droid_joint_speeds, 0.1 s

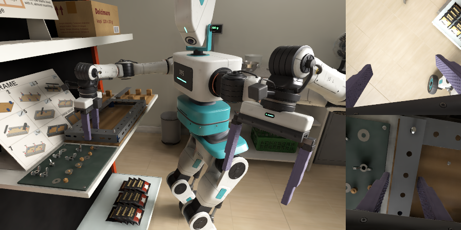R joints 90 2 -78 61 -102 100 -93, 555 -4 33, 9 -5 -100, -49 -87 0, 56. L joints 88 129 -61 124 102 -98 18, 209 544 120, 25 9 -96, 36 -93 0, 128. Torso joints 318. Base. Camera 500 806 435, -33 -86 -40, -93 36 -1

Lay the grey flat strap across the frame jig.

[0.14, -0.02, 0.06, -0.08, 0.07, 0.12, -0.05, 0.56, 0.00, 0.00, 0.00, 0.00, 0.00, 0.00, 0.00, 0.00, 0.000, 0.000, 0.000, 0.00]
